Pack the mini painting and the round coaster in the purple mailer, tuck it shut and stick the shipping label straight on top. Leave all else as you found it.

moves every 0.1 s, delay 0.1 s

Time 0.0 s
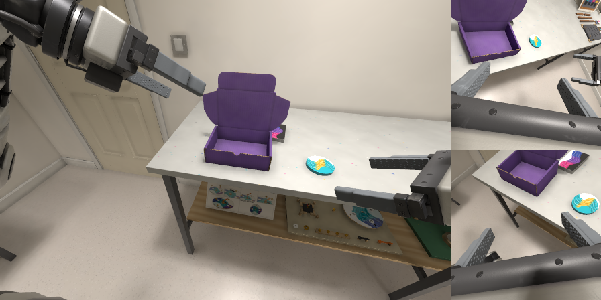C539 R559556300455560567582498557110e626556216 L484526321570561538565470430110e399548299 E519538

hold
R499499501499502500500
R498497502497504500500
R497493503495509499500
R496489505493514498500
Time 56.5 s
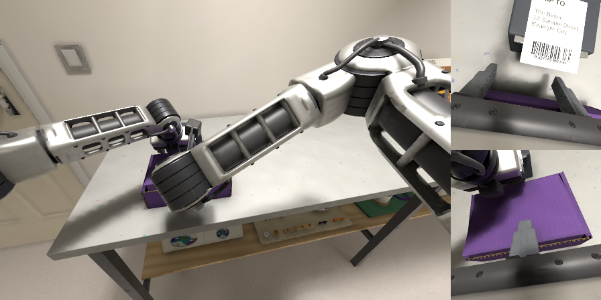C536 R480575330486561578598500518000e551515312 L461585367491584553599500517090e416537286 E489536

R501509500 L492467485501505506500
R500503500499499500500 L485477486501508509500
R501492502497497499500 L479486488501511512500
R503481505495494498500 L476490489501512513500
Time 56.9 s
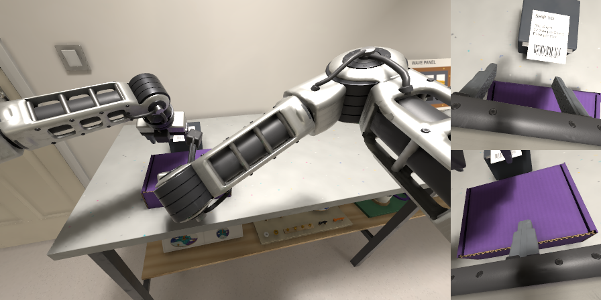C536 R480579330485562577598500519000e550517313 L458571361488582556599507510090e410530283 E489536

R511476513492490497500 L476492489501512514500
R520477521490488496500e549483492 L475492490502513514500
R530482528489487496500e556488488 L475493490502513514500
R536488531489487496500 L475492490502513514500
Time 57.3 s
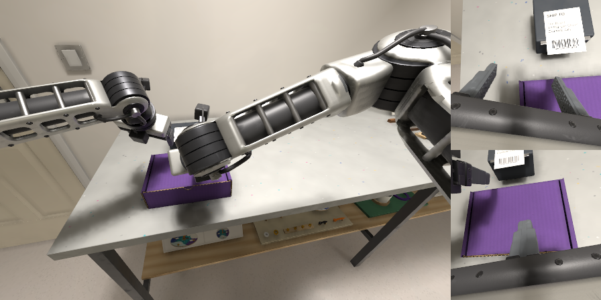C536 R485570335479571568595498531000e564511310 L448567356483578560596528492090e402526277 E489536

R539491533489487495500 L477493490502513514500
R538491533489487495500 L480493491502512514495e484491483
R534492530491488496500 L488494495501512514500
R529494524493490497500 L501496499501513514487
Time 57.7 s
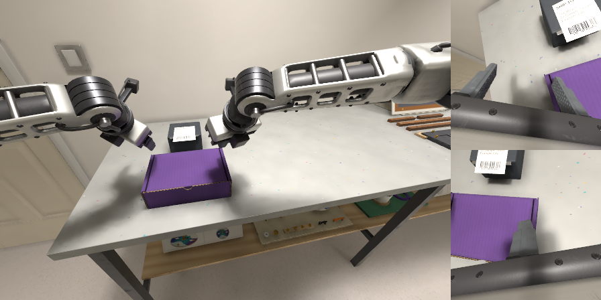C536 R501566349473582550587499549000e585511305 L438564352479572566585547475090e394524269 E488536

R519497515495493497500 L514499503502513514500
R508498507 L522500506502512514492
L526500508502512513500
R501500500500500500500 L527500508502513514492
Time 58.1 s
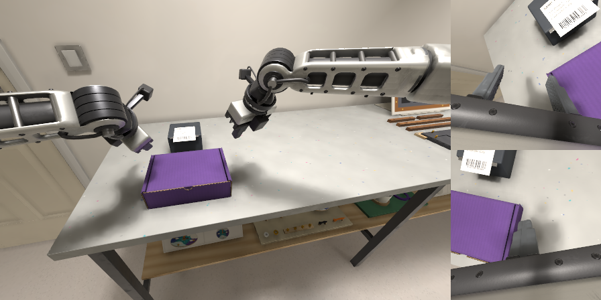C536 R509564356471587541581500558000e590513303 L442563353478566572567564462069e396522271 E489536

L527500507502513514500
L527500507502513514492
L527500508502513514500
L528500508502513513492
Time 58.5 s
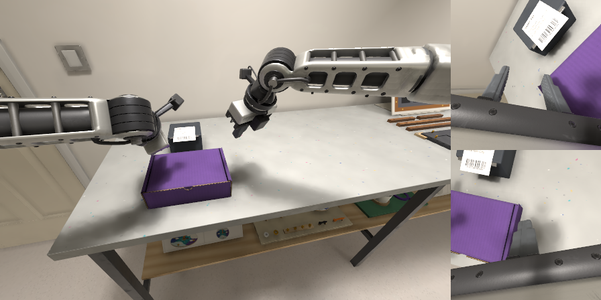C536 R510564356471587541581500558000e591513303 L454563356479559578543577453053e403520277 E489536

L528501507501513513500e521493511
L526500506501512513496
L520500505501509510500
L513501504501506506500
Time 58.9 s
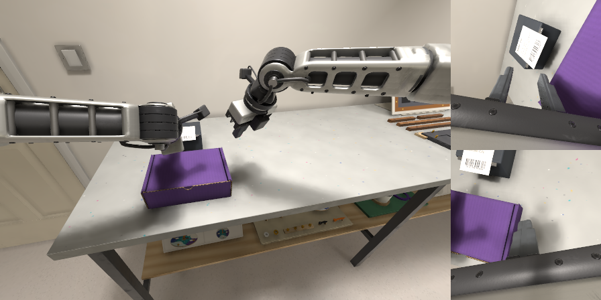C536 R509564356471587541581500558000e591513303 L465563359483553583517584449041e412517281 E489536

L506501502501503503500
L502500500
hold
hold
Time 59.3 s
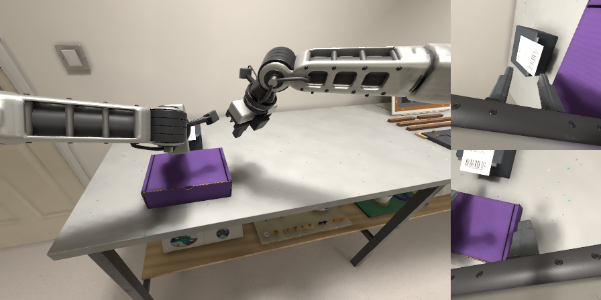C536 R509563356471587541581500558000e591513303 L469563360485551584509586449041e415517283 E489536

L500504502
L499509505
L498516510
L497521514
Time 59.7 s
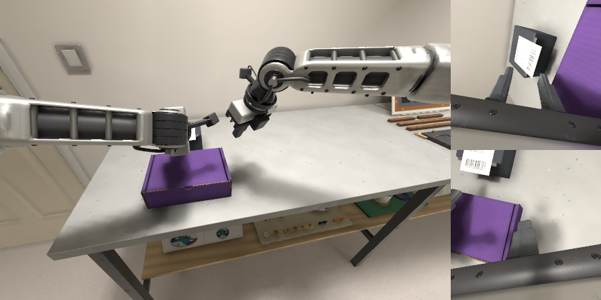C536 R509563356471587541581500558000e591513303 L469565362485552584510586449041e415518283 E489536

L497523515
L497520516
L497514516
L497508516
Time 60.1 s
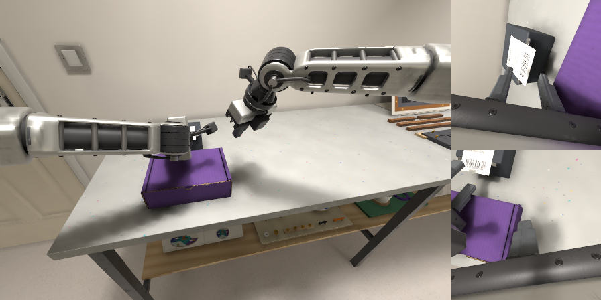C536 R509563356471587541581500558000e591513303 L468574368485552584510586449041e417524285 E489536

L497504516
L497503514
L498502511
L498501507
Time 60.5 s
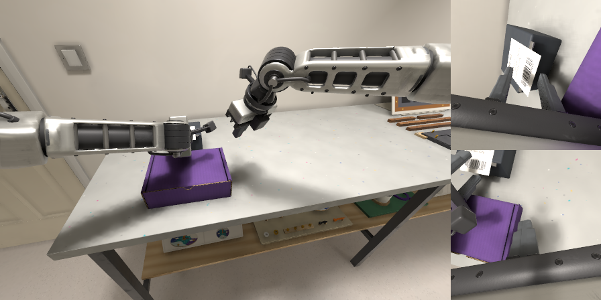C536 R509563356471587541581500558000e591513303 L466576375484552584509586449041e419527287 E489536

hold
L500500501
L500500501500500500460
hold
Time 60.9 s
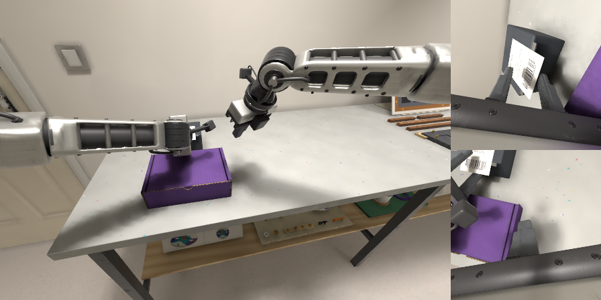C536 R509563356471587541581500558000e591513303 L466577376485552584509586449041e420527287 E489536

L500500500
hold
hold
hold
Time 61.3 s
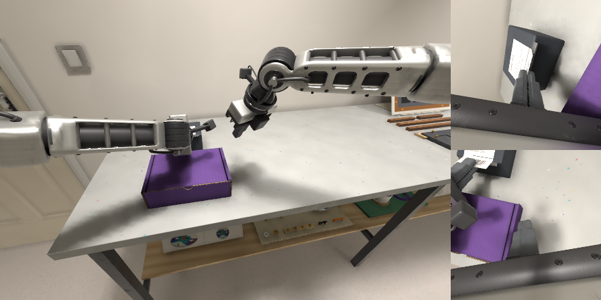C536 R509563356471586541581500558000e591513303 L466576376485551585510586450000e420527287 E489536

L499501501500500500500
L499497500501500501500
L500489496502500501500
R500500500 L501480492504500501500
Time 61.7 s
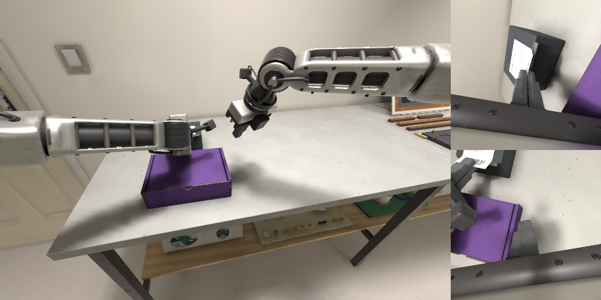C536 R509564356471587541581500558000e591513303 L466575375484550585509587451000e420527287 E489536

L503475485505500501500e493485495
L505474479505500501500e493482494
L507477472504500500500
L508482465503500500500
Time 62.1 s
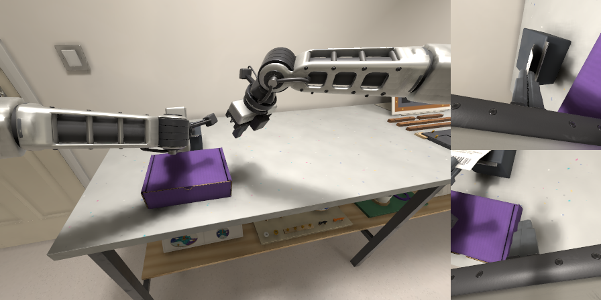C536 R509564356471587541581500558000e591513303 L467566370484544588508590456000e417521285 E489536

L510490459503500501500
L511497456504499501500
L511504457506499501500
L511509459507500501500e510504505
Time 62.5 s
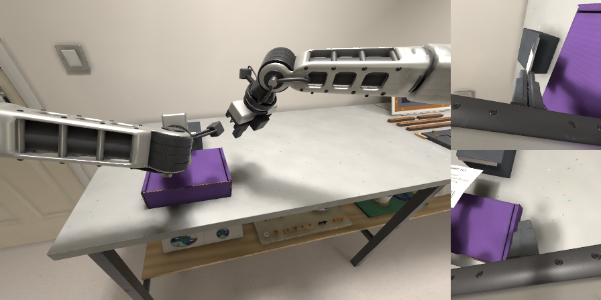C536 R509564356471587541581500558000e591513303 L472561350483538591507592462000e414518283 E489536

L510513466508500501500e514502507
L507514474507499502500e519497508
L505513483505499501500e519496507
L503510490503500501500e514499505
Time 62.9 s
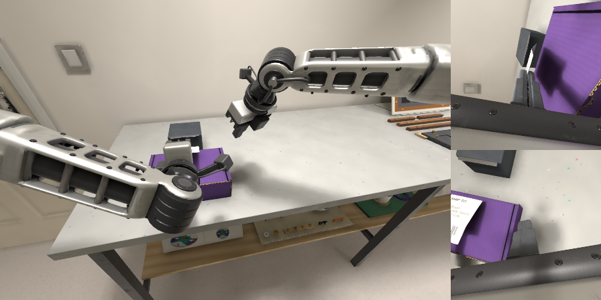C536 R509564356471587541581500558000e591513303 L476566337482528594505596472000e420518285 E489536

L501507495e507500502
L500503499501500500500
hold
hold
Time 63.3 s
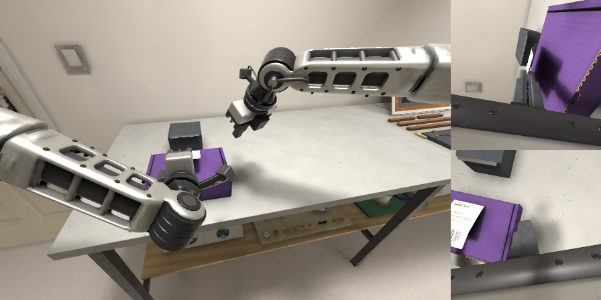C536 R509564356471587541581500558000e591513303 L476568335482525595505597475000e423517286 E489536

R490501499 L500505499e504499501
R479502498 L500511498e507498502
R464503497 L500517497e511501504
R453503496 L500520496e510506505
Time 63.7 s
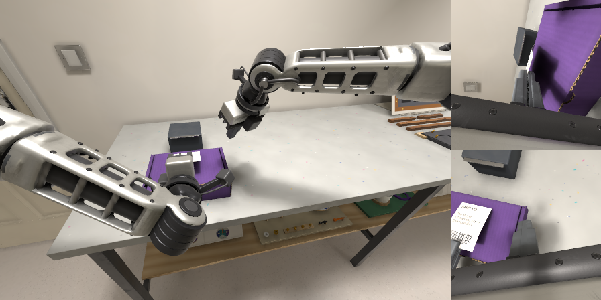C536 R503564356471587541581500558000e587513304 L476571335482525595505597475000e425517287 E489536

R447504494 L500517496e509506504
R448506494 L501512497e509502503
R457511495 L501506498e508497501
R466517496 L500503499499500500500e506494500
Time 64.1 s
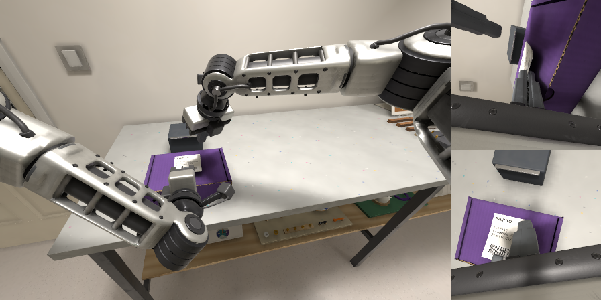C536 R484566354471587540581500558000e568512310 L476578333482525595505597475000e429519289 E489536

R478523497
R486525498
R492522499
R496516499
